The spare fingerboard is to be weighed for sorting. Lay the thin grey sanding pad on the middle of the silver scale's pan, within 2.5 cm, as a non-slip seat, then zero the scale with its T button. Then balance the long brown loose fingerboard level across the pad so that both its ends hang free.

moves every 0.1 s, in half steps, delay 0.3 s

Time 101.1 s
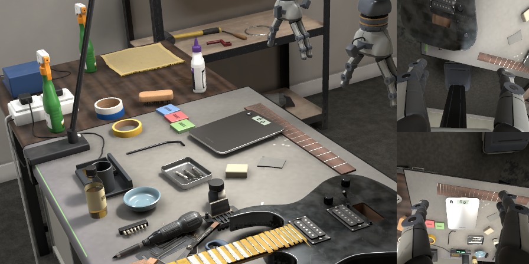C527 R556666701500600500561500421126t500425646i512574647m488574647e581609702 L588653587500600500439500579126t500575645i512426647m488426647e613597594

R503496500 L503498500
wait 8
R501498498t500501500i500499500m500499500
R499502492500502500500t500509500i500491500m500491500
R499506482500504500500t500512500i500488500m500488500
R495512469500508500500t500511500i500489500m500489500
R492516460500512500500t500508499i500490499m500490499
R487522446500518500500t500507500i500489500m500489500
R485528437499524502500t500506500i500489500m500489500
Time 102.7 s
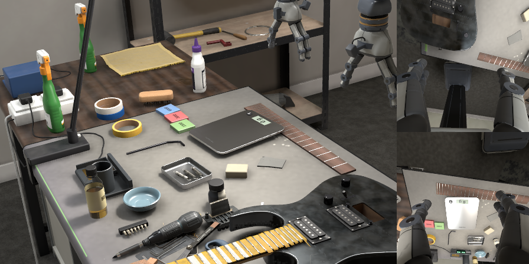C527 R555667700500600500560500420116t500433646i512566647m488566647e580610700 L588653587500600500439500579126t500575645i512426647m488426647e612597594

R483532428499528502500t500506500i500488500m500488500
R483532425500530500500t500507500i500489497m500489497
R482532423500532500500t500507500i500489493m500489493
R482534423500534500500t500508500i500489489m500489489
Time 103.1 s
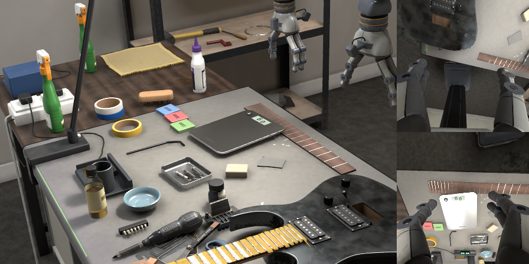C527 R552672689500600500549500413094t500442646i512553647m488553647e577615691 L588653587500600500439500579126t500575645i512426647m488426647e612597594

R482534423499536502500t500509498i500495493m500495493
R481534424499538502500t500509495i500497495m500497495
R483534425500536500500t500509491
R481534424500536500500t500508494i500499499m500499499
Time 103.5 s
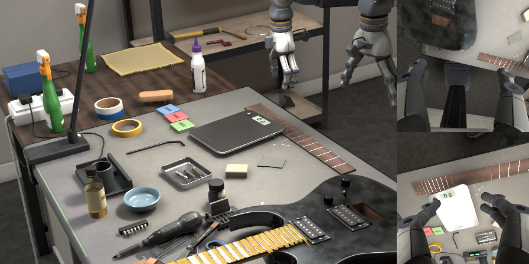C527 R547681670500600500524500403069t500451646i512537639m488537639e571623674 L588653587500600500439500579126t500575645i512426647m488426647e612597594

R481536424499536502500t500509500i500493498m500493498
R483538425499534502500t500500499i500500499m500500499
R485542429499532502500t500501498i500499500m500499500
R485544432499528502500t500505496i500497499m500497499
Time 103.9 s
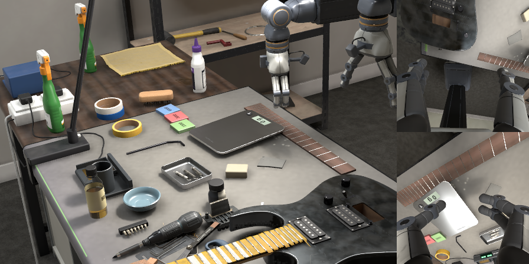C527 R543689653500600500496500400056t500462638i512535636m488535636e566629659 L588653587500600500439500579126t500575645i512426647m488426647e612597594

R487548441500524500500t500499496i500502500m500502500
R488546449500520500500
R492544464499514502500
R497538478499508502500
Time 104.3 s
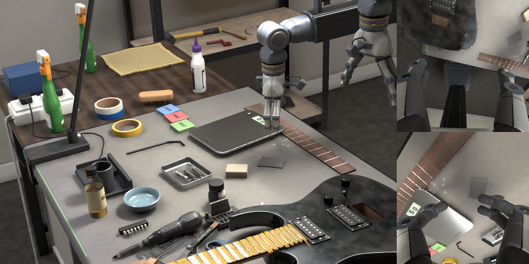C527 R539698640500600500476500403051t500465637i512533635m488533635e563636650 L588653587500600500439500579126t500575645i512426647m488426647e612597594

R501530488
R502520494
R501508498
hold
